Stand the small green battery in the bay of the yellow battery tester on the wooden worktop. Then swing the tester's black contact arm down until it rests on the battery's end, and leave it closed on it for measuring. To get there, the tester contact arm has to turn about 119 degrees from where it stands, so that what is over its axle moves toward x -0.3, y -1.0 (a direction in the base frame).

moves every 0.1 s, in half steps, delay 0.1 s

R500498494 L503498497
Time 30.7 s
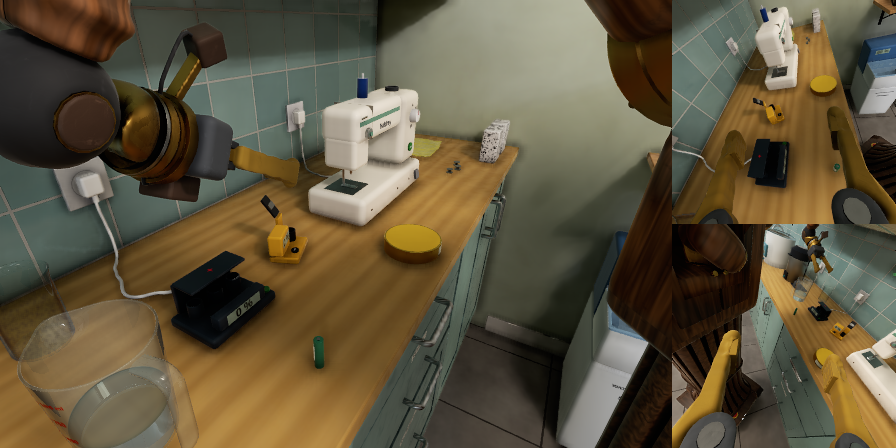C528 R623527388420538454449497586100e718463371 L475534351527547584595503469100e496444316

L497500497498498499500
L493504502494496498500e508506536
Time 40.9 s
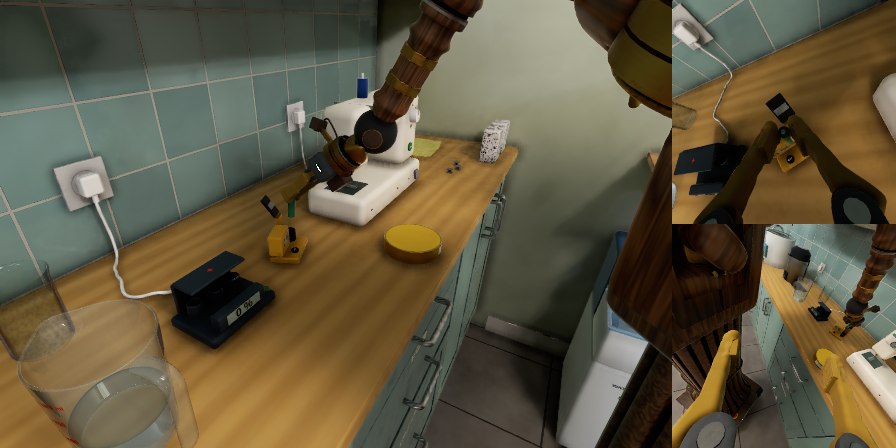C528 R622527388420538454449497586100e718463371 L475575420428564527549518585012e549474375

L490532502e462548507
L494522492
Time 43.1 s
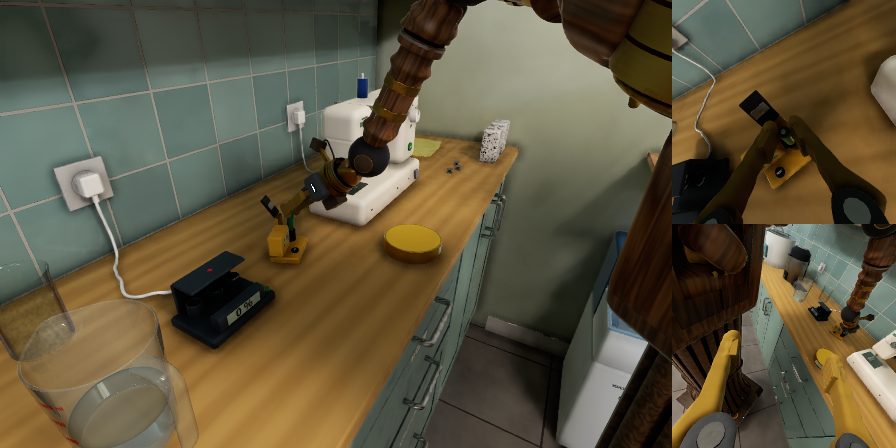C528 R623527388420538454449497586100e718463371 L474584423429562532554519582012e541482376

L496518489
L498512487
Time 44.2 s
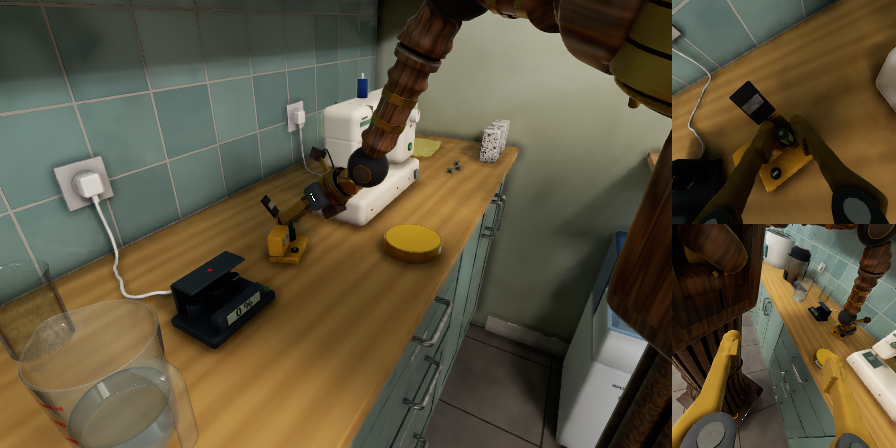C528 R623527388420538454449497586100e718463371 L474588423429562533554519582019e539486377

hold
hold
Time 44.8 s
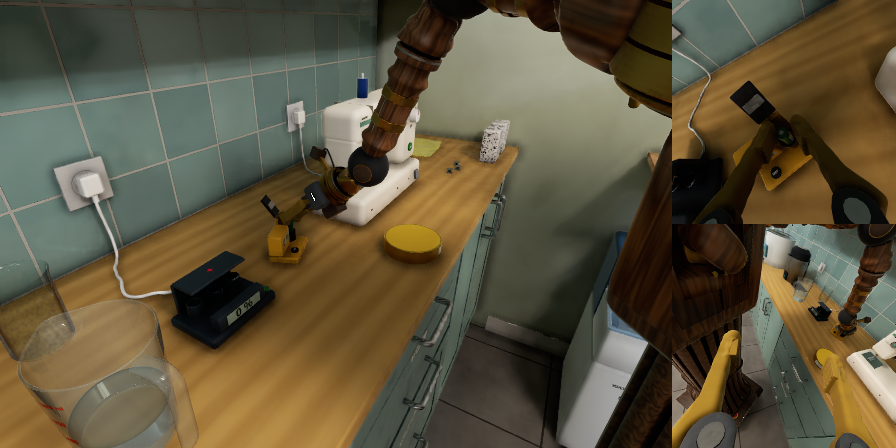C528 R623527388420538454449497586100e718463371 L474587423429562533554519582018e539485377

L479454484504508498519e461476487
L471442488508516494500e419456468
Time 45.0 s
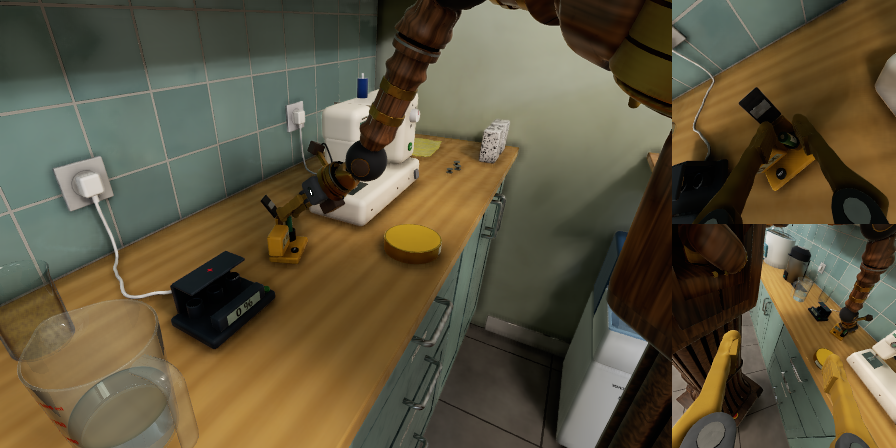C528 R623527388420538454449497586100e718463371 L473584422429562534555519581026e539483376

L463436491511522491510e388450449
L454444497511524491500e380466440
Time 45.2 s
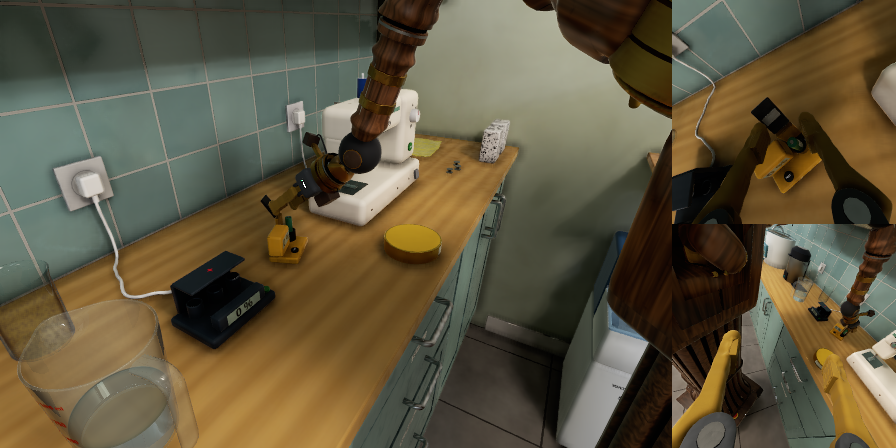C528 R623527388420538454449497586100e718463371 L471579422433563539560516579041e532477373

L452462503511524491500e389494442
L455488509508520494500e406528455
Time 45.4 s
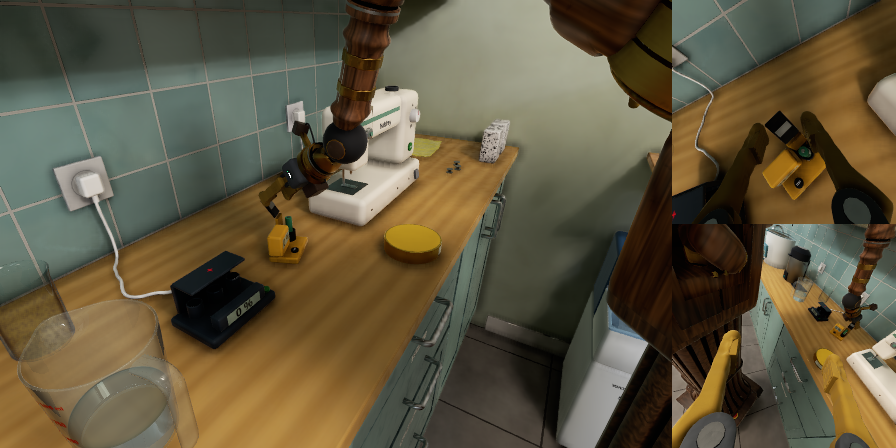C528 R623527388420538454449497586100e718463371 L467575422438563546566511574042e520471367

L460510513507516495500e426552469
L471526512505510497500e450568488
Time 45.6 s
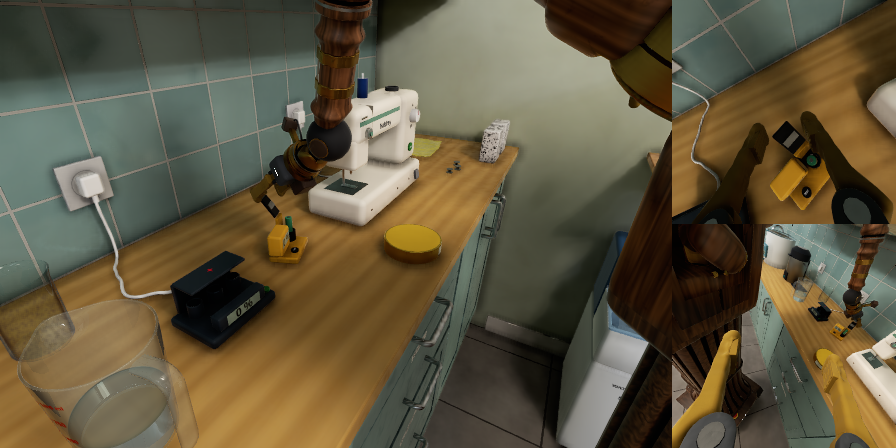C528 R623527388420538454449497586100e718463371 L463574424442563551570508571042e510470360

L482530508504506498500e472568502
L493528502
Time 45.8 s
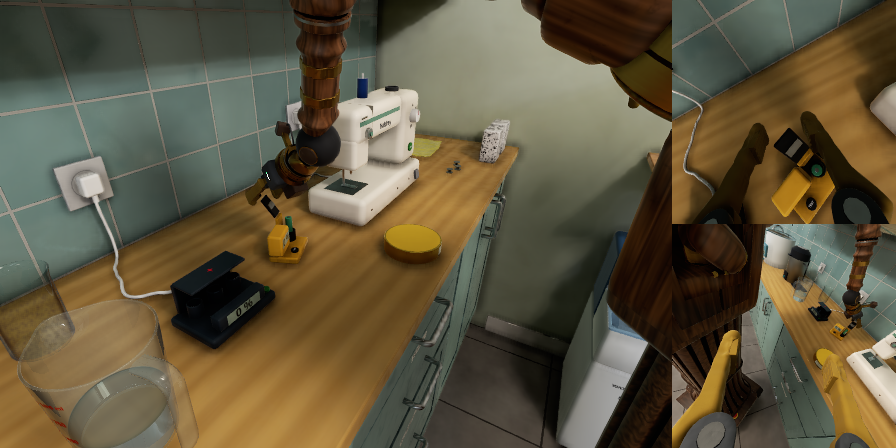C528 R623527388420538454449497586100e718463371 L461577426444563553572506569042e503474357

L500522500
L501514498
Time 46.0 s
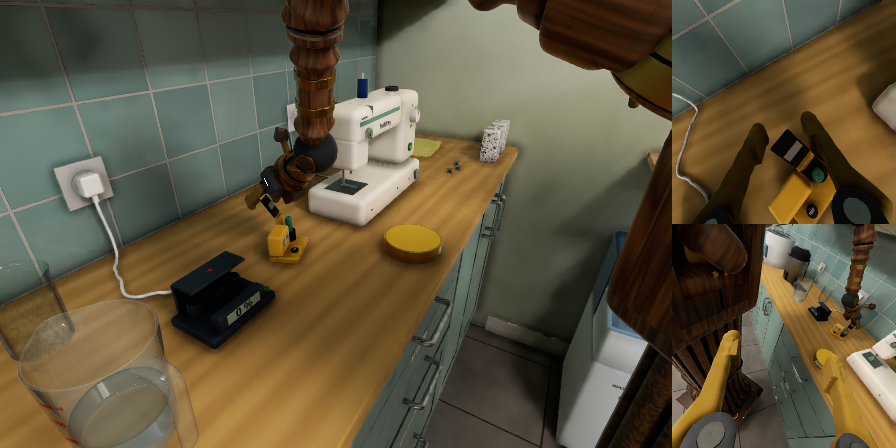C528 R623527388420538454449497586100e718463371 L460579426444563554573506568042e500477355

hold
hold
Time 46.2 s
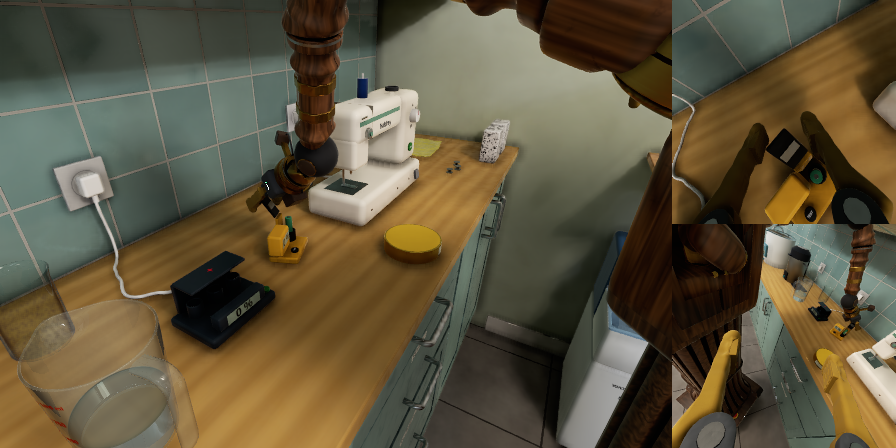C528 R623527388420538454449497586100e718463371 L461581427445563554573505568042e500479356

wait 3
L497498492
L495498490
hold
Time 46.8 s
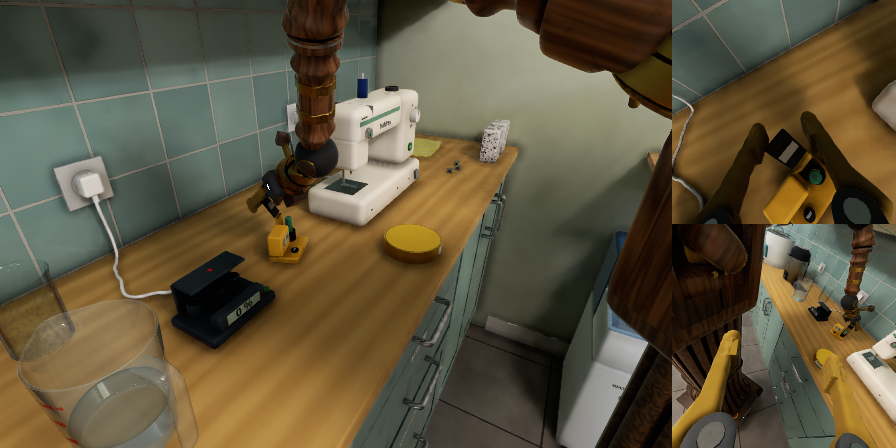C528 R623527388420538454449497586100e718463371 L461581427445563555573505568042e500479356

hold
hold
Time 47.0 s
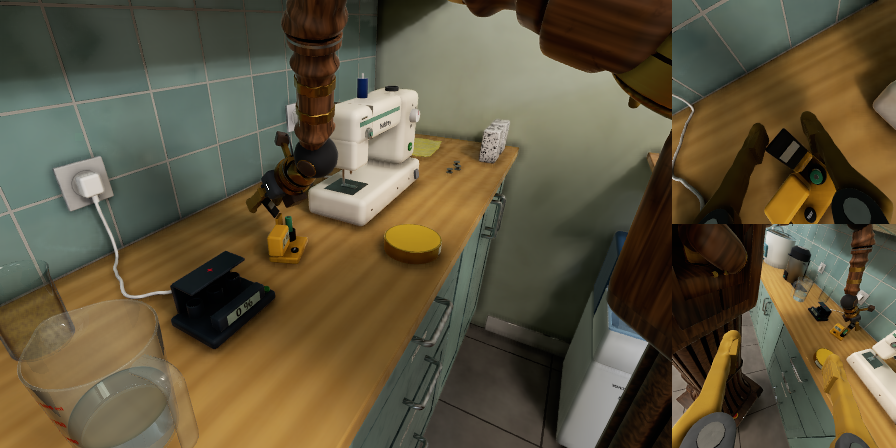C528 R623527388420538454449497586100e718463371 L461581427445563555573505568042e500479356

L505490491499502502497
L511484488499504502494
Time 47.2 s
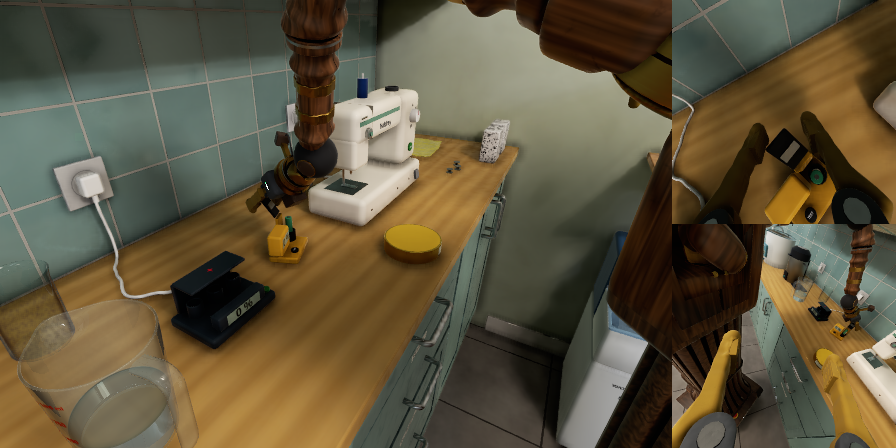C528 R623527388420538454449497586100e718463371 L461581427445563555573505568042e500479356

L516480488496506505500
L516482485493508508500
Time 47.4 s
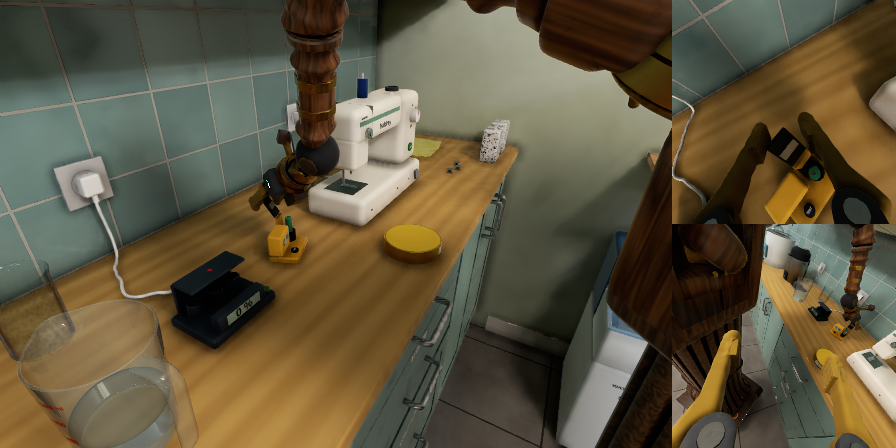C528 R623527388420538454449497586100e718463371 L462580427445563555574506567037e500478355

L516486485488514514500
L515490483483518520496
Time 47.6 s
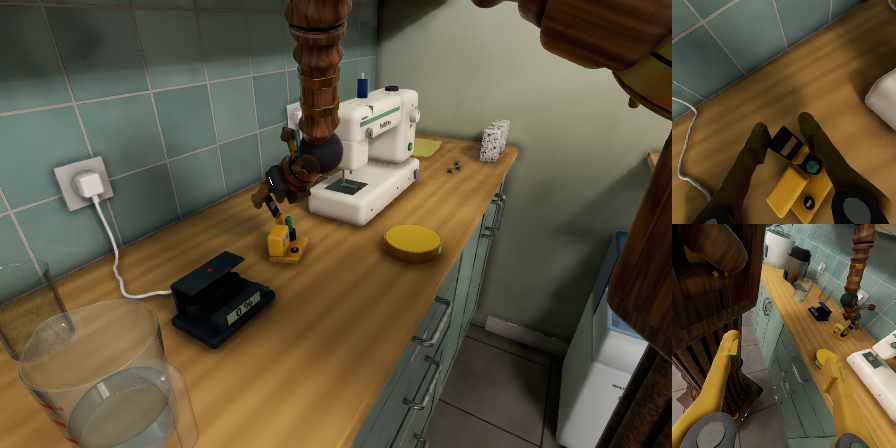C528 R623527388420538454449497586100e718463371 L464578426445563555576509564036e501476355

L513494482477524523500
L513494482476526524497
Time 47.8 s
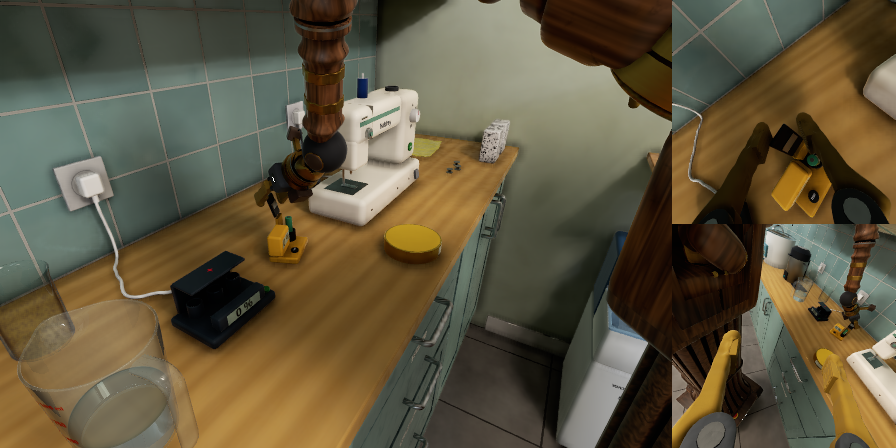C528 R623527388420538454449497586100e718463371 L465578425445563555579517559032e502475356

L510494482476528524500
L510496482476528524500
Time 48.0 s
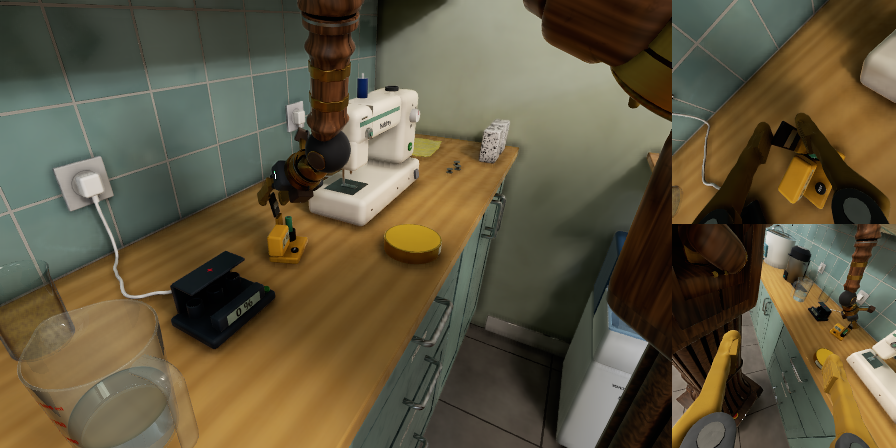C528 R623527388420538454449497586100e718463371 L466577424445563555582527551030e505473358

L510498482475528526500e555512543
L512498484476528527495
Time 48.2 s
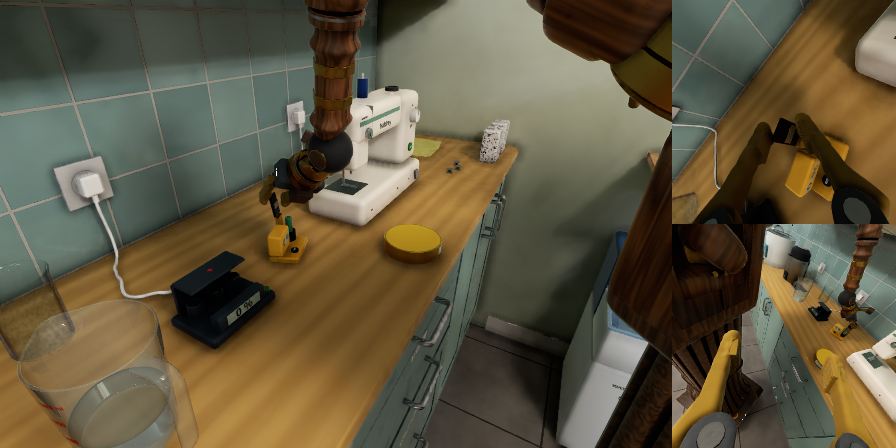C528 R623527388420538454449497586100e718463371 L467577423446563556584536541030e507472359

L516500485475526526500
L519502487475526526500
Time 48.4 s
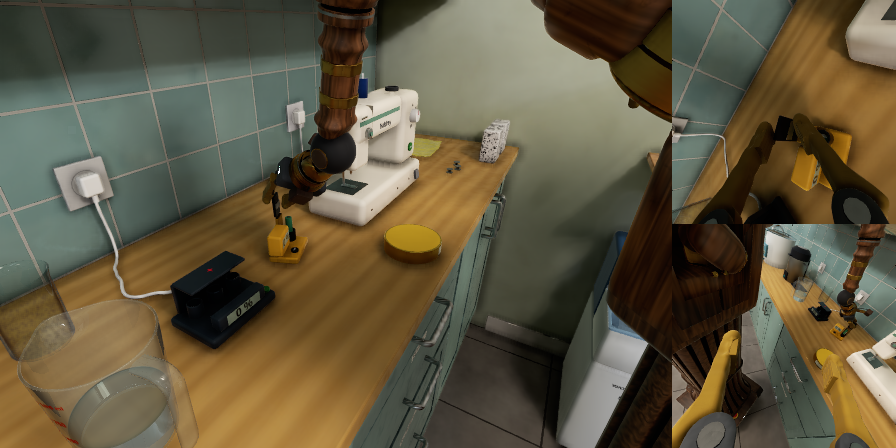C528 R623527388420538454449497586100e718463371 L469577422446563556584545531025e510471361

L523506489476526524500
L526510488479524524500
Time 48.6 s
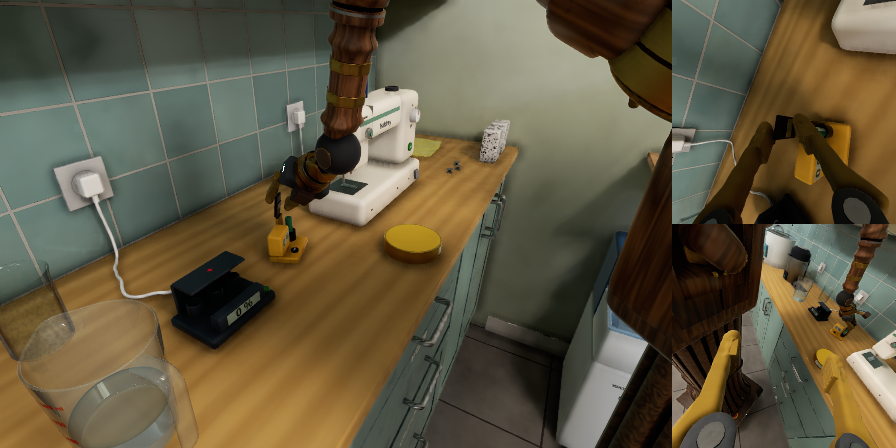C528 R623527388420538454449497586100e718463370 L471578421445563555582553521025e514471363

L525516490483520520500
L524522491487516515500
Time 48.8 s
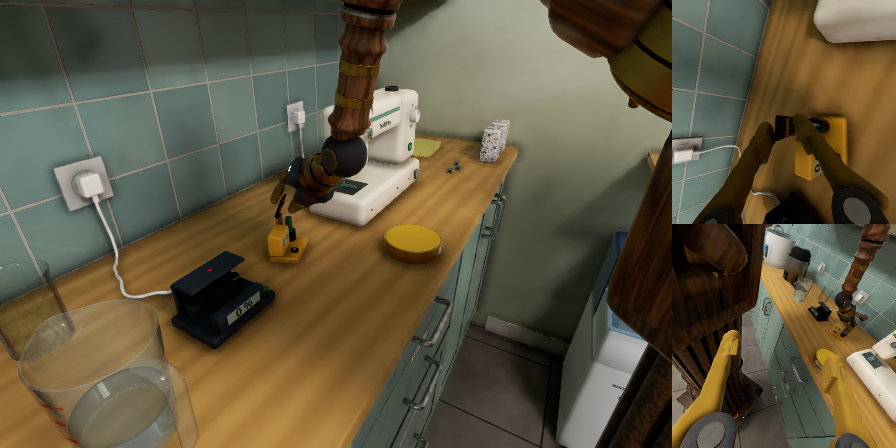C528 R623527388420538454449497586100e718463370 L473579421445562556579560511025e518471366

L518522492489510509500
L514520493495506506500
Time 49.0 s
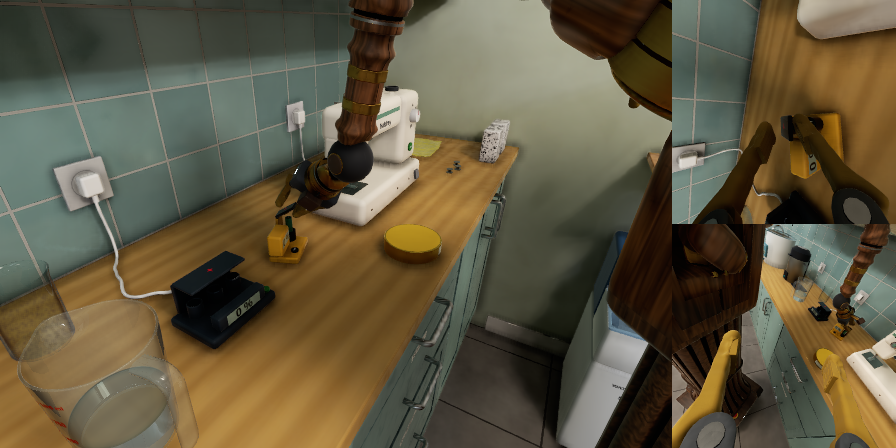C528 R623527388420538454449497586100e718463370 L475580421445563556578563506025e521473368

L508516494
L507514495
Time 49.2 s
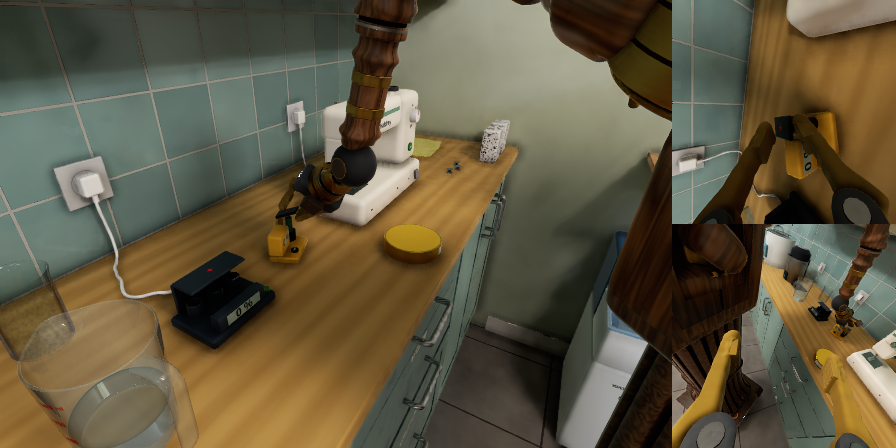C528 R623527388420538454449497586100e718463370 L476583420445563555576565503025e523474369

hold
L502502494
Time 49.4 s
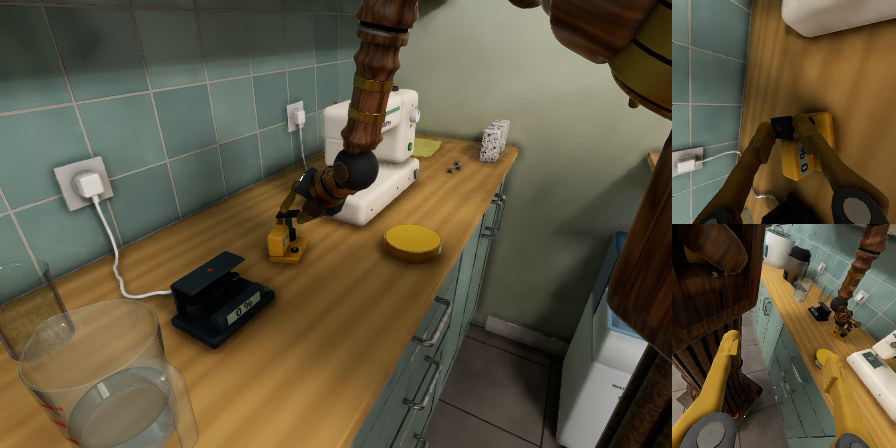C528 R623527388420538454449497586100e718463370 L477584420445563556576565502025e523476370

L500498494
hold
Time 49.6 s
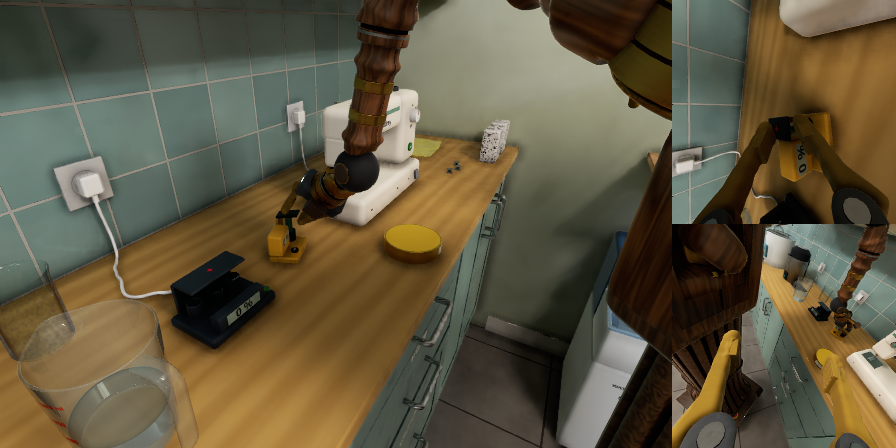C528 R623527388420538454449497586100e718463370 L477584420445563556576565502025e523476370

hold
L511496494500500500513e528518517
L528492490500500500540e535512518
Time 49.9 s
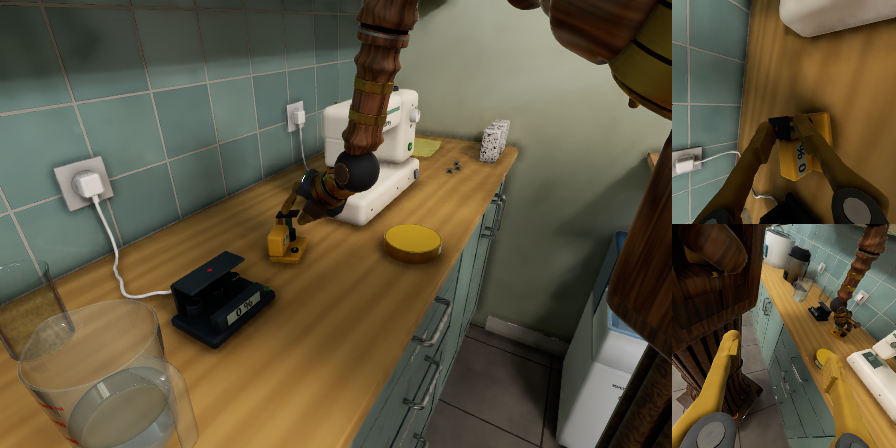C528 R623527388420538454449497586100e718463370 L477584420445563556576565503025e523476370

L549474487500500500540e552492516
L561454485500498500540
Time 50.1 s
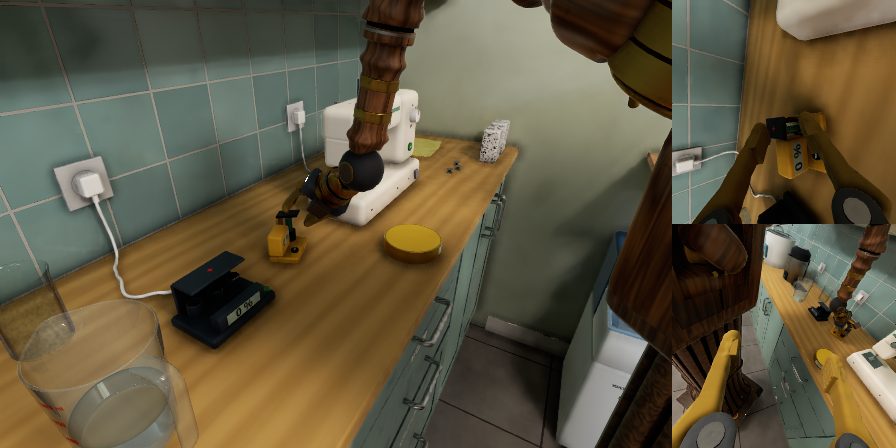C528 R622527388420538454449497586100e718463371 L479584420446563556576564502038e525476371

L557434484499498502540
L544422486499500502524
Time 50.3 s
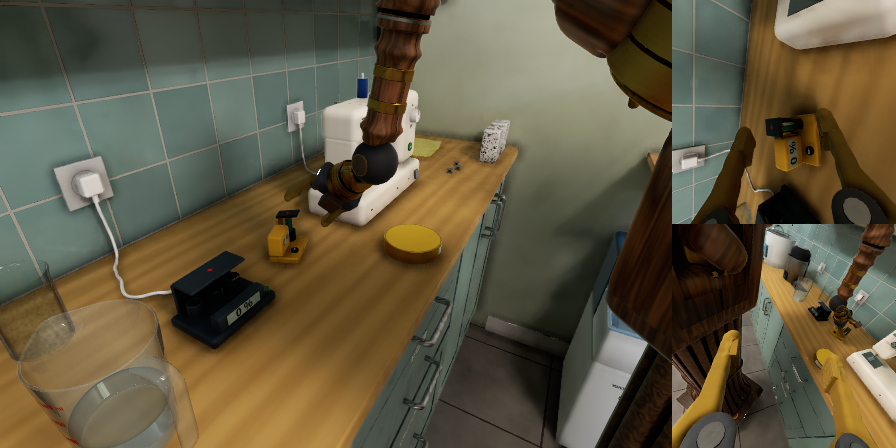C528 R623527388420538454449497586100e718463371 L486579419445563556577564503083e529472371

L525432490
L512450492500500500500
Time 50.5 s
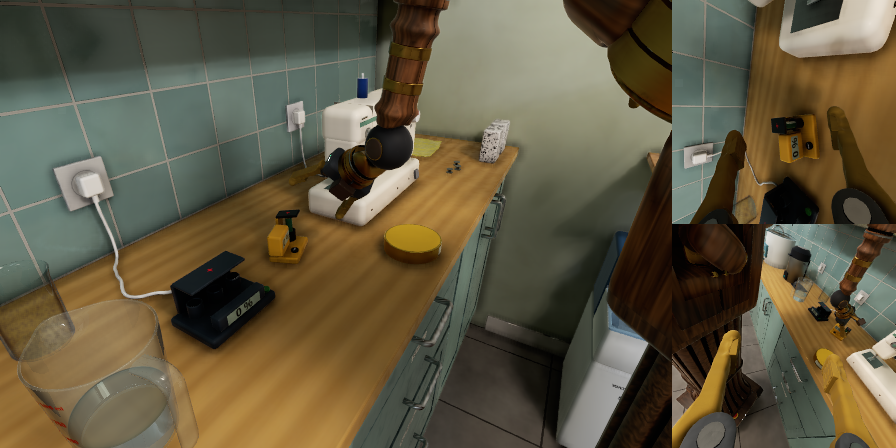C528 R623527388420538454449497586100e718463371 L490573418445563555576565502100e533466370

L502472494
hold
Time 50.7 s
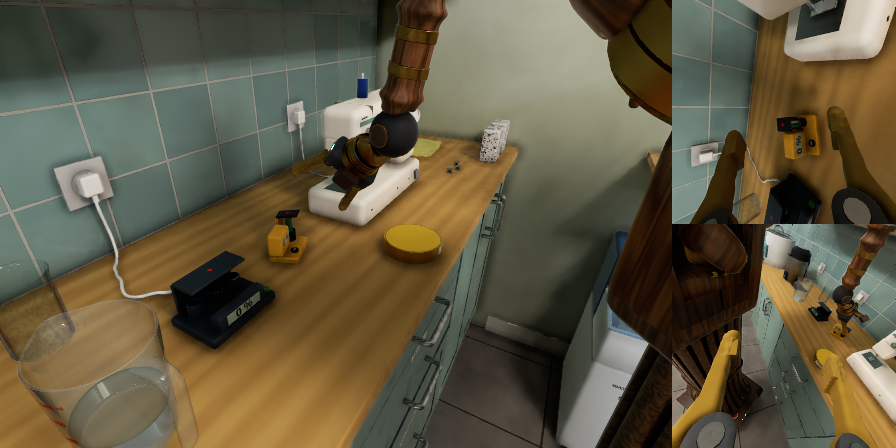C528 R623527388420538454449497586100e718463371 L491569418445563555576564502100e535461368

hold
hold
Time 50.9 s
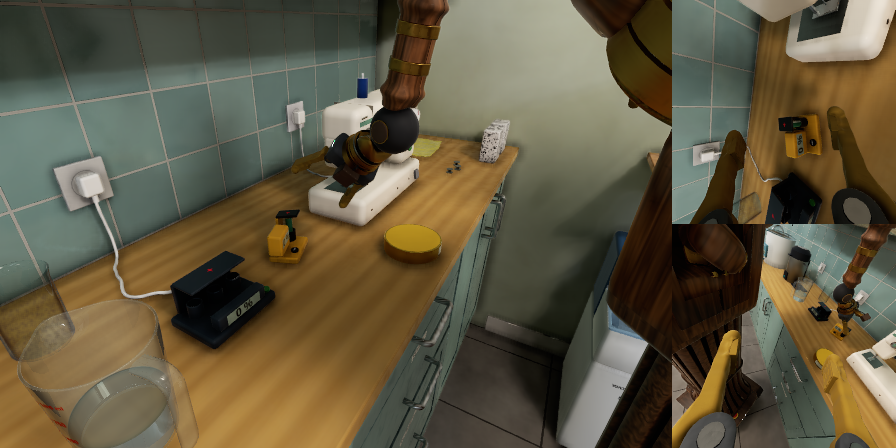C528 R623527388420538454449497586100e718463371 L491568418445563555576564502100e535460367

hold
hold
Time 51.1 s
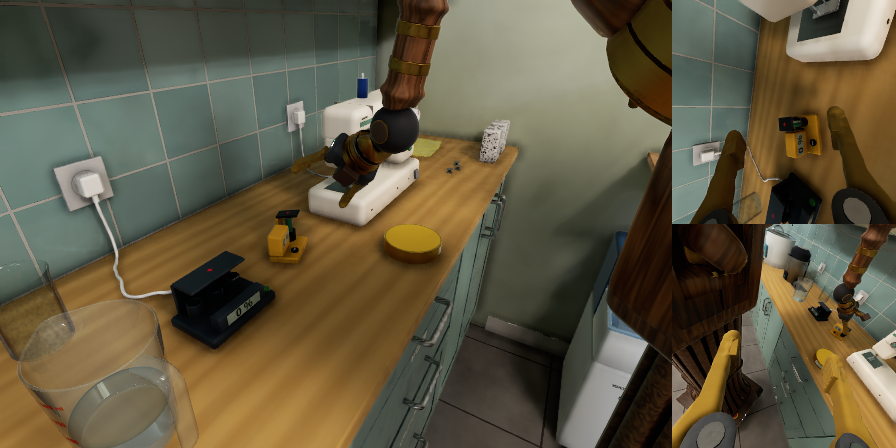C528 R623527388420538454449497586100e718463370 L491568418445563555576564502100e535460367

hold
hold
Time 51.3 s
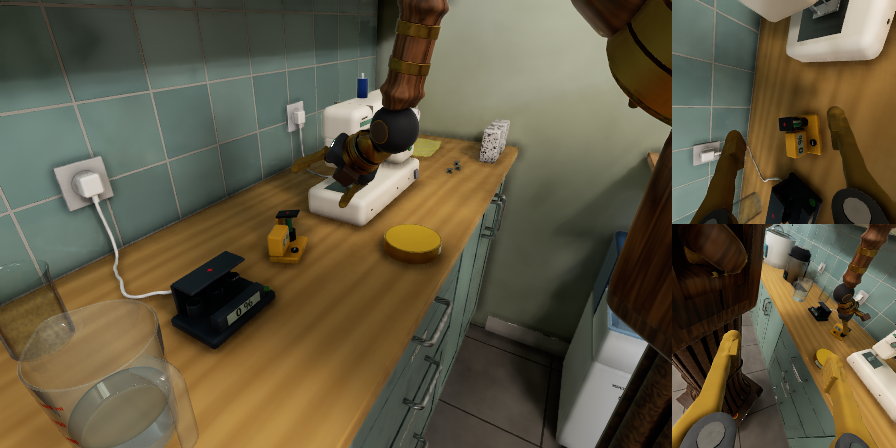C528 R623527388420538454449497586100e718463370 L491568418445563555576564502100e535460367

hold
hold
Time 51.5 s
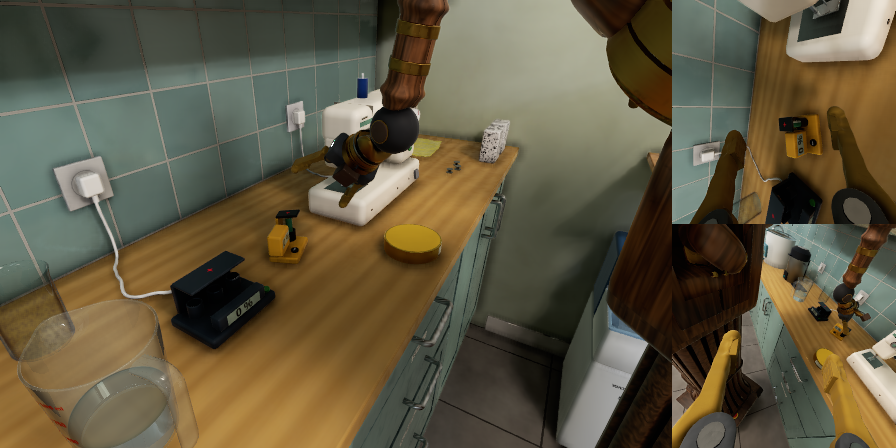C528 R623527388420538454449497586100e718463370 L491568418445563555576564502100e535460367

done
